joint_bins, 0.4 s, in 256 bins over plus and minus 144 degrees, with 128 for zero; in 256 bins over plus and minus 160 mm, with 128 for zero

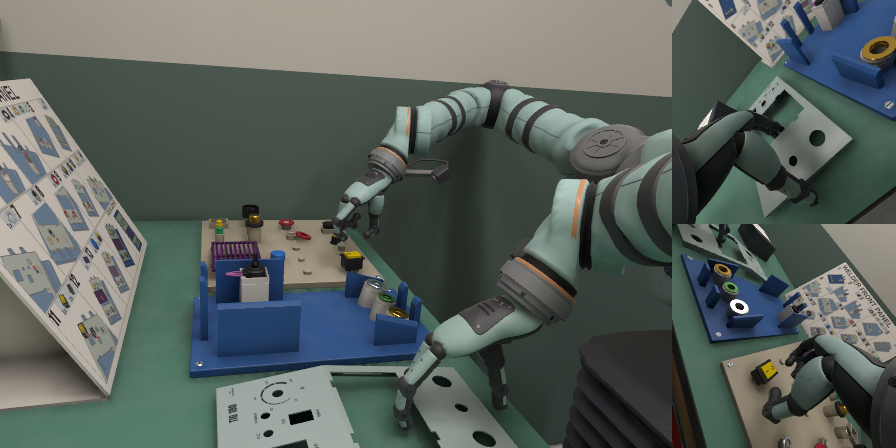R joints 68 103 -49 128 95 -46 33, 518 -272 44, 11 2 -99, 83 54 10, 22, tips 14 16 91, 13 64 92, 5 37 63. L joints 123 55 -98 132 89 -96 145, 484 81 8, -1 0 -100, -99 -11 1, 81, tips 13 9 103, 18 -88 104, 3 -89 105. Torso joints 100. Base. Camera 661 447 294, -15 -94 -29, -99 13 7

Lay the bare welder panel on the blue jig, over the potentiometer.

126 130 127 117 149 126 104 52 127 126 128 128 126 128 128 128 128 128 128 128 128 128 128 128 255 128 128 128 128 128 128 128 128 128 128 128 128 128
